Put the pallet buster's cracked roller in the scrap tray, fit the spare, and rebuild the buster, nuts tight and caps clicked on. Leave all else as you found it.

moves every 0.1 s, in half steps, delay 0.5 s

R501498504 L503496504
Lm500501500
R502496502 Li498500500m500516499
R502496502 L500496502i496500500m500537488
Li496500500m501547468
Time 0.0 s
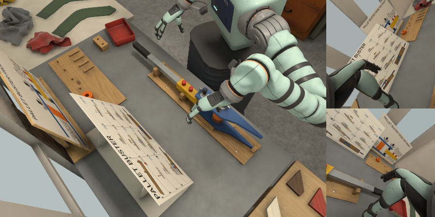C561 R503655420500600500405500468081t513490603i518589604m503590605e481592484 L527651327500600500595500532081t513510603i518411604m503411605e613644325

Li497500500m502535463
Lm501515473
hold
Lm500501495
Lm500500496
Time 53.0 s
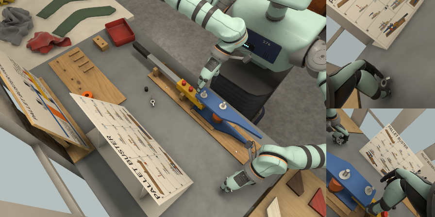C561 R534666363500600500425500434046t513499604i513579605m505537562e499614432 L553703284500600500585500552018t512482604i513440605m506463559e646665309

L501486504
L501472504
L501454504
L500440502
L500424502
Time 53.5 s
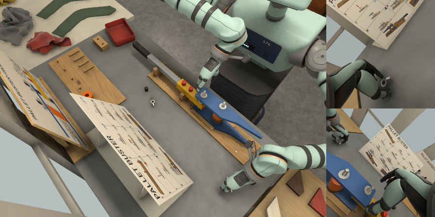C561 R534666364500600500425500434046t513499604i513579605m505537562e499614433 L553703284500600500585500552018t512482604i513439605m506463562e646665309

L501410504
L501404506
L504402512
L512408531500496500500
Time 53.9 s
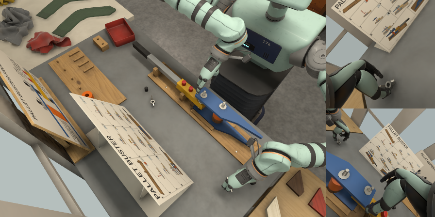C561 R534666364500600500425500434046t513499604i513579605m505537562e499614432 L553695284500600500585501552018t512482604i513439605m506463562e646661309

L519420550500494500500t500501500i500499500
L526442571500490500500
L532462584500486500500t500502500
L537476590502486500500t500501500
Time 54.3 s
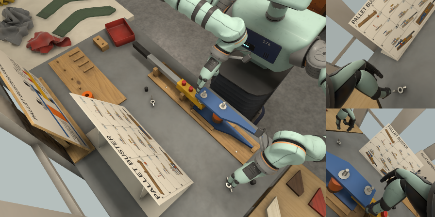C561 R534666364500600500425500434046t513499604i513579605m505537562e499614432 L553675285499600500585501552018t512482604i513439605m506463562e644652309

L538486594502486498500t500501500i500499500
L536490594502486498500
L535490592502488500500t500501500i500499500
L532504580502490500500
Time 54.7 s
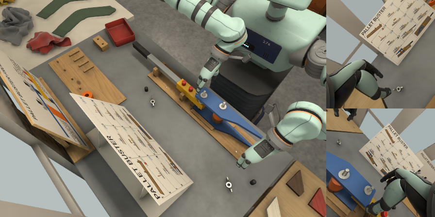C561 R534666364500600500425500434046t513500604i513579605m505537562e499614432 L558663297499600499582501558019t512483604i513438605m506463562e647644309

L523520563502492498500
L514526538502494498500
L504524516
L501514506
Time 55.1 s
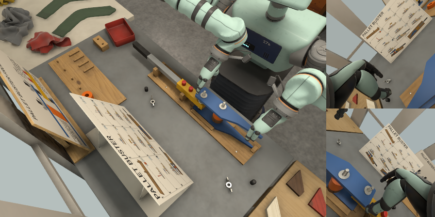C561 R534666364500600500425500434046t513500604i513579605m505537562e499614432 L567660319499600499574502567021t512484604i513437605m506463562e654635312

hold
hold
hold
R500506502 L500504502
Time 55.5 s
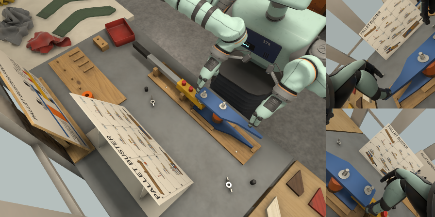C561 R534666364500600500425500434046t513499604i513579605m505537562e499614432 L571665328499600499571501570021t512484604i513437605m506463562e654634313

R498516502 L500516502
R498522502 L498522502
R498526502 L498526502
R498528502 L499528504
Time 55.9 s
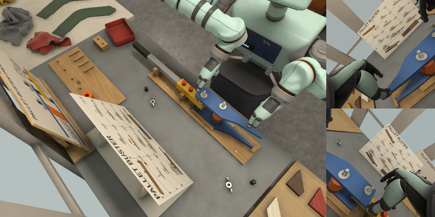C561 R534665364500600500425500434046t513500604i513579605m505537562e499614432 L571666328500600500571501570021t512484604i513437605m506463562e654634313

R498526502500498500500 L499526504500498500500
R498522502 L501520504
R500516502t500504500i500498500 L501516504t500497500i500503500
R500508502t500506500i500495500 L500508502t500495500i500505500
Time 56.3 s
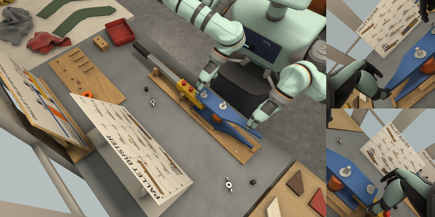C561 R533670364500600500425500434046t513500604i513579605m505537562e498615432 L570670328500600500571500570021t512484604i513437605m506463562e654636312

Rt500506500 L500502502i500505500
Rt500505500i500495500 Lt500496500i500505500
Rt500504500i500495500 Lt500497500i500505500
R500498502t500499500i500495500 Lt500497500i500505500
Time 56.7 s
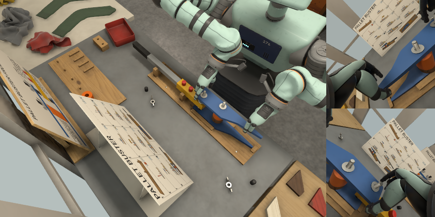C561 R533676364500600500426500433045t513500604i513579605m505537562e497619430 L570676328500600500571500571021t512484604i513437605m506463562e654639311

Rt500503500i500497500 Lt500496500i500506500
Rt501512500i501489500m500500498 Li500504500
Rt501521498i501482498m500500497 Lt501500500
Rt502523497i502479497 Lt501492498i502510497m500500499
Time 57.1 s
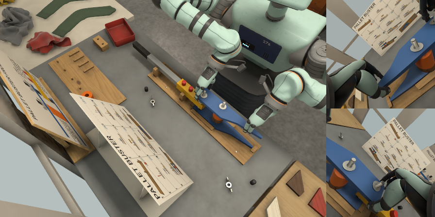C561 R533677363500600500426500433036t513506604i513573605m505537562e497619430 L570677328500600500571501571013t512479604i513443605m506463562e654639311

Rt502524496i502477496m500500497 Lt502484495i503517493m500500497
Lt502479493i504521491
Rm500500497 Lm500500497
L501494504t502478492m500500497
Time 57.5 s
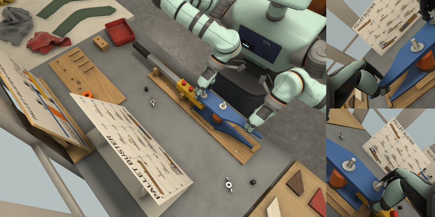C561 R533677363500600500426500433034t512507604i513571606m505537561e497619430 L570677328500600500571500571009t512477605i513447606m506463562e654639311

R500490502 L501488504
R501482504m500500498 L500482502i504520491m500500497
R501476504 L500476502
R501472504 L501472504
R501470504m500501498 L501472506m500500498
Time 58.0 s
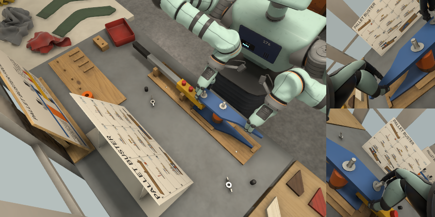C561 R533677363500600500426500433033t512508604i513570605m506537557e497619430 L570677328500600500571500571007t513476604i513449605m506463559e654639311

R500468502 L501470506
R500468502 L501470504
R503470504 L500472502m500499498
R501472504 L500472502
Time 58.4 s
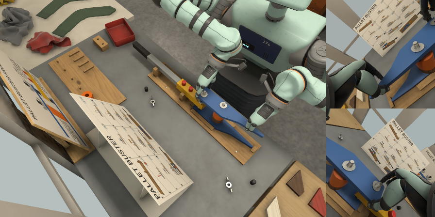C561 R533674363500600500426500433033t513508604i513570605m506537555e497618431 L570674327500600500571500571007t513476604i513449605m506463556e654638312

R500472502 L501472504
R501468504e500498502 L501466504
R498464502e499498504 L498464502
R482468490e499496506 L483468492
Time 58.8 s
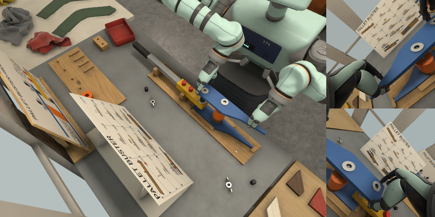C561 R533668363500600500426500433034t512508604i513570605m506538553e498615432 L570668328500600500571500571007t513475604i513449605m506463554e654635312

R465474479 L463474479
R447484467 L447486467
R438496462 L438496462e442526488
R436510463 L436508463
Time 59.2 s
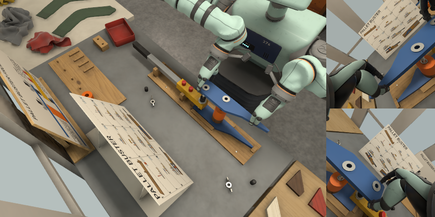C561 R533663363500600500426500433034t513508604i513570605m506538553e499613433 L570663328500600500570500571007t513475604i513449605m506462552e654633313

R440520462 L440520464
R445528465 L445530465
R451536469 L449540469
R458546476 L458548476
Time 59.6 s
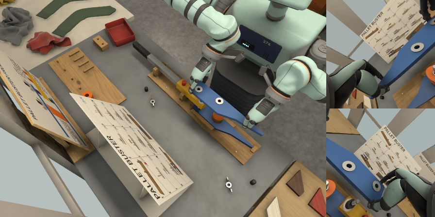C561 R524660357500600501426501433034t512508604i513570605m506538553e498613434 L561660321500600500571500571007t513475604i513449605m506462552e647633312

R467554480 L467554480
R480556489 L478558489
R491558495 L491560495
R500560500 L498560500
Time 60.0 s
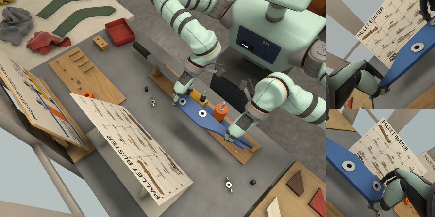C561 R510666348500600501426501433034t512508604i513570605m506538553e495619433 L547666313500600500570499571007t513475604i513448605m506462552e635639310

R503560504498500502500 L501560504
R503558504 L503560504
R502556502 L503556504
R501544504 L501544504
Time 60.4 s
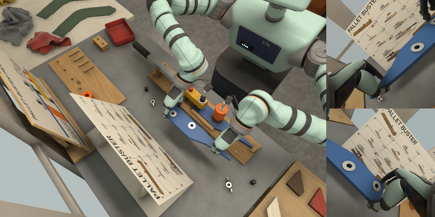C561 R503679344500600501426501433034t513508604i513570605m506538553e493627430 L541679308500600500570500571007t513475604i513449605m506462552e630648309

R501530504 L501532504
R503518504 L503520504
R503510504 L503510504
R503504504e498520498 L503504504
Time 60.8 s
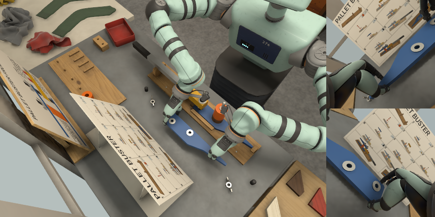C561 R503694344499600500426500433034t513508604i513570605m506538553e491635428 L540694308500600500570500571007t513475604i513449605m506462552e630656309

R502506502t502518498i501483498e499518496 L501504504t502484495i503516494
Rt500506500i500494500 L501502504t501494499i501505499
R501498504t500499500i500501500 Lt500501500i500499500
Rt500499500i500501500 Lt500501500i499499500
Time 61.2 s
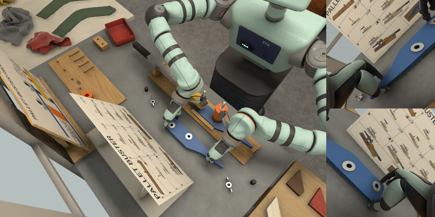C561 R503702344499600500426500433034t512508604i513570605m506538553e491640427 L540702308500600500571500571007t513475604i513449605m506462552e631661309

Rt500498500i500501500 Lt500502500i500499500
Rt500498500i500502500 Lt500502500i500499500
Rt500494500i500505500m500500501 Lt500505500i500494500m500500501
Rt500493500i500508500m500499505 Lt500507500i500491499m500501505
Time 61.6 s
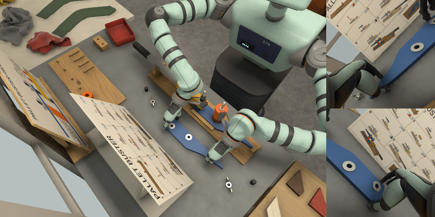C561 R503703344499600500426499433035t512507604i513572605m506538553e490642427 L540703308500600500571501571009t513476604i513447606m506462552e631663309

R502496502i500505500m500500505
Rt501498500i500501500m500500505 Li500496500m500500505
Rm500500505 Lm499500505
Lm499500504
R502496502t500501500 Lm500501503
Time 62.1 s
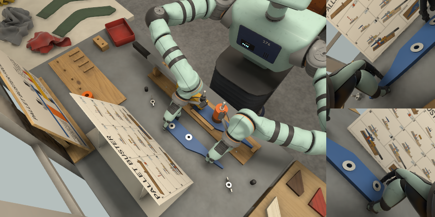C561 R503704344499600500426499433040t512504604i513575605m506538553e490642427 L540703308500600500571500571013t513479604i513444606m506462553e631663309

Rm500500501
Lm500500501
hold
hold
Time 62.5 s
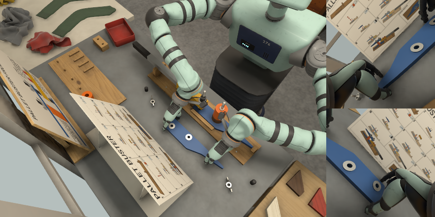C561 R503704344499600500426500433047t513499604i513579606m506537559e490642427 L540703308500600500571500571022t513484604i513437605m506463559e631663309

R500482502 L500486502
R500464502 L500470502
R502438502 L502444502
R503416504 L503422504
R503406504 L503412506
R500410502 L505412507
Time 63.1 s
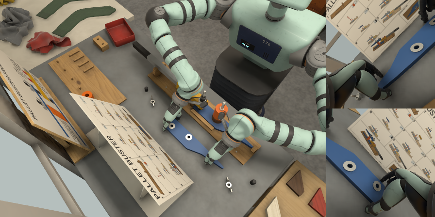C561 R504703344499600500426500433046t513500604i513579606m506537562e491641427 L540703308500600500571500571022t513485604i513437606m505463562e631662309

R500432502 L510430513505500503500
R500456502 L517454518509500509500t500502500i500498500
R500478502 L521470521516502516500
L523480521523502521500t500502500i500498500
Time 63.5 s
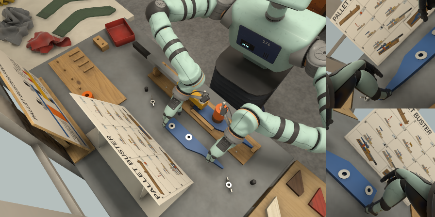C561 R504691344499600500426499433046t513500604i513579606m506537562e491635428 L541693308499600500571501571022t513485604i513437606m505463562e631657309

L526488525525502523500t500503500i500498500
L528492528526504525500i500498500
L531494532526504525500t500503500i500497500
L531494534525502523500
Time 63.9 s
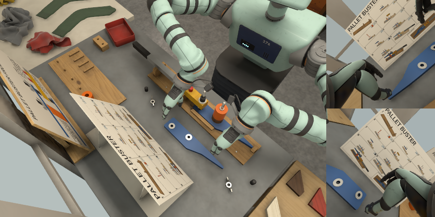C561 R504677344499600500426499433046t513500604i513579606m506537562e493627430 L543678311496600503571501571023t513485604i513436606m505463562e633649309

L529496532525502523500t500503500i500497500
L529498532526502525500
L531498532526502525500t500504500i499496500
L529498532525504523500t500502500i499498500
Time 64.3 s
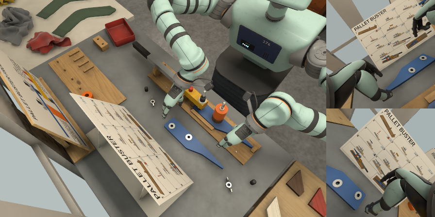C561 R504676344499600500426500433046t513500604i513579606m506537562e493627430 L548675316479596521572500569027t512488604i513434606m505463562e645651309

L525500533525504523500t500504500i500497500
L521504531526502525500i500497500e545524518
L516508530523502523500t500503500i500497500
L510514531521502517500i500498500
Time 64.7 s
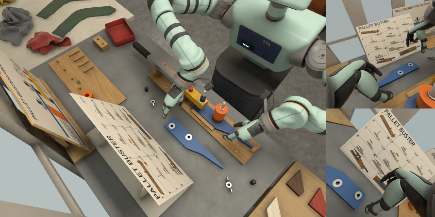C561 R504676344499600500426499433046t513500604i513579606m506537562e493627430 L554675324463584539573500569031t512491604i513431606m505463562e659654311

L497526537512502510500
L488536542
L485532535
L487520522
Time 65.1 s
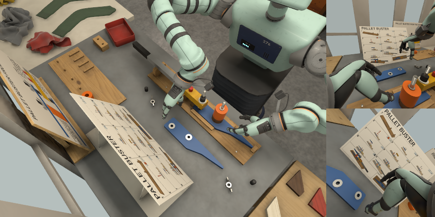C561 R504676344499600500426499433046t513500604i513579606m506537562e493627430 L559675331450567554574501567037t512495604i512427606m505463562e672657315

L493508511
hold
hold
hold
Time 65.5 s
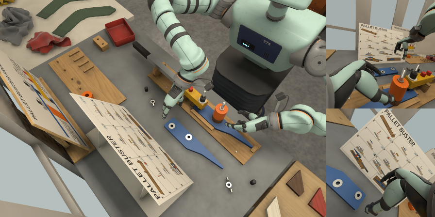C561 R504676344499600500426499433046t513500604i513579606m506537562e493627430 L559680339445557561575501566039t512496604i512425606m505463562e673664316

hold
hold
hold
hold
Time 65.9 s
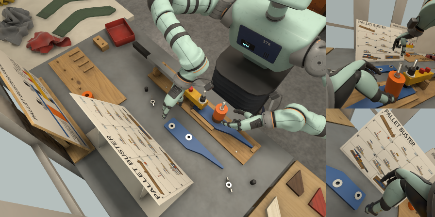C561 R504676344499600500426499433046t513500604i513579606m506537562e493627430 L557683341445557561575501566039t512496604i512425606m505463562e671668315

hold
L495502509
R499498504 L490506514
L486510516
L485512520
L483514523
L483514521
L486510516
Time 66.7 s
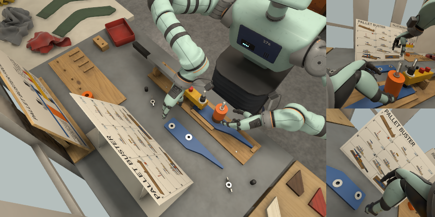C561 R504676344499600500426499433046t513500604i513579606m506537562e493627430 L556684342446557561575501566039t512496604i512425606m505463562e670669315

L490506512t500497500i500501500
L495502509t500495500i500504500
L499500506
Lt500496500i500504500
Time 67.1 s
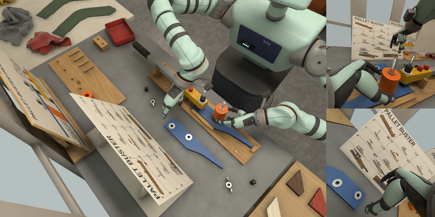C561 R503676344499600500426499433046t513500604i513579606m506537562e493627430 L553688346445557561575501566039t512496604i512425606m505463562e665675315

Lt500497500i500504500
Lt500497500i500504500
Lt500496500i500504500
Li500505500
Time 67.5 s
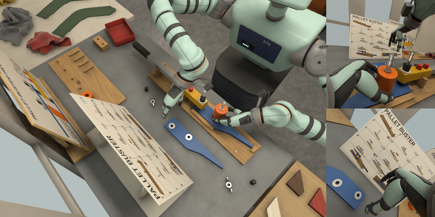C561 R503676344499600500426499433046t513500604i513579606m506537562e493627430 L551690348445557561575501566035t512493604i512428606m505463562e662679315

Lt501500500i500501500
Lt501496500i501505500m500500499
Lt501490499i501509499m500500497
Lt501487498i501512498
Lm500500497
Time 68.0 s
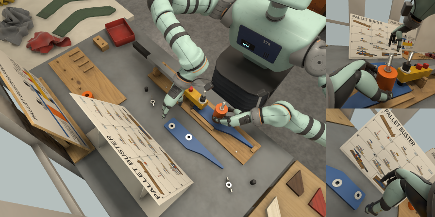C561 R503676344499600500426499433046t513500604i513579606m506537562e493627430 L551690348445557561575501566029t512489604i512432606m505463562e662679315

L500494502t500486498i501513498m500500497
L500486502
L500478502m500500497
L501468504500500500500t501486498
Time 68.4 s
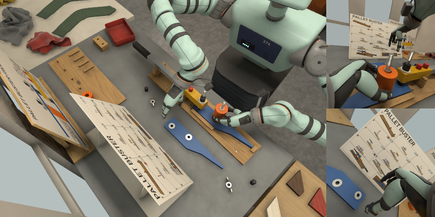C561 R503676344499600500426499433046t513500604i513579606m506537562e493627430 L551690348445557561575501566027t513488605i513434606m505463561e662679315

L501462504
L500460502m500500498
L500462502
L500462502
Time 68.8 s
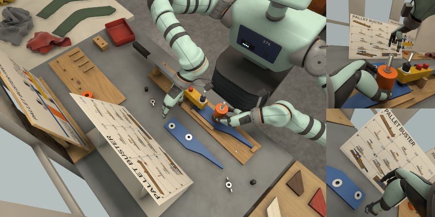C561 R503676344499600500426499433046t513500604i513579606m506537562e493627430 L551689348445557561575501566026t512487604i512435605m505463557e662678315

L500460502m500499499
L501454504
R502496502 L501450504
R511492505498502498500 L502442502
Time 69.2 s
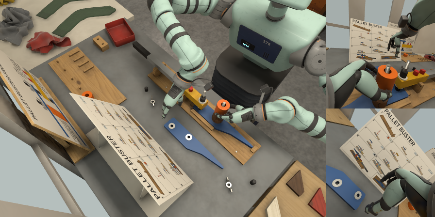C561 R503676344499600500426499433046t513500604i513579606m506537562e493627430 L551681348445557561575500566026t512487604i512435605m505463554e661672313

R521488507493504497500i500501500 L504438499
R540480509489508493500t500505501i500496501 L518450483
R560474510486514490500t500502500i500499500 L534468467
R579466513482516486500t500504500i500497500e510494486 L553494446
